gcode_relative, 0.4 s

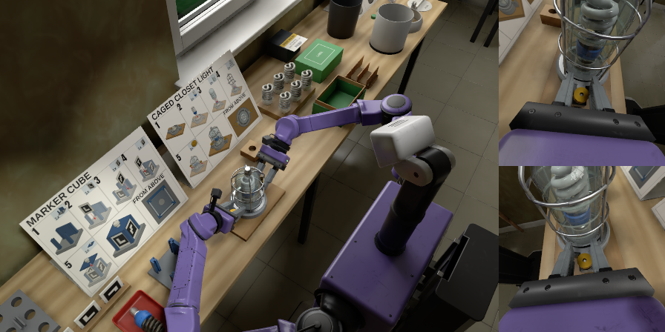R 494 -115 60, -3 84 -55, 100 4 0, 32. L 495 7 59, 3 -84 -55, -100 -4 1, 31. Base. Camera 28 540 1153, 38 -49 -78, -79 -61 -1

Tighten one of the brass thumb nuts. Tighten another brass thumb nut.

T1 G91 G1 X6.8 Y-23.1 Z-0.3 A0.0 B0.0 C0.0 S31.4
T2 G91 G1 X-7.4 Y22.5 Z-0.5 A0.0 B0.0 C0.0 S30.6
